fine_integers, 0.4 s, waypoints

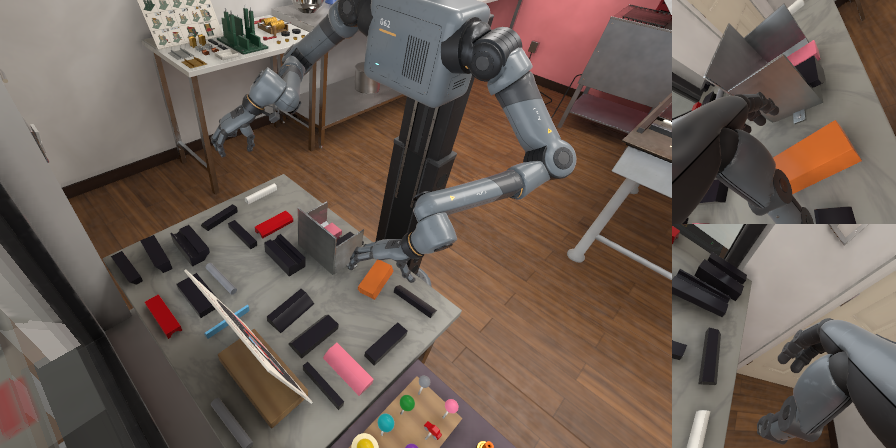R 512 -265 203, -3 -14 -99, 92 -39 3, 64, tips 17 7 124, 27 87 125, 6 87 124, -13 40 66. L 424 277 62, 5 3 -100, -39 92 1, 96, tips 17 31 110, 31 -124 112, 6 -125 113, -20 -125 109. Base. Camera 996 636 854, -52 -50 -69, -73 68 6
51224,-26529,20262,25400,16693,-1533,6370,1719,666,12359,2720,8672,12464,560,8700,12420,-1310,4008,6629,42357,27659,6154,-6056,30244,298,9600,1694,3128,11043,3109,-12381,11152,560,-12482,11262,-1988,-12510,10909,0,0,0

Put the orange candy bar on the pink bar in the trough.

51213,-26532,20268,25397,16692,-1529,6341,1712,694,12360,2713,8692,12464,560,8705,12415,-1329,3997,6644,42301,27141,6128,-10618,28978,319,9600,1702,3144,11034,3109,-12405,11127,560,-12484,11256,-2015,-12434,10886,1,0,-1
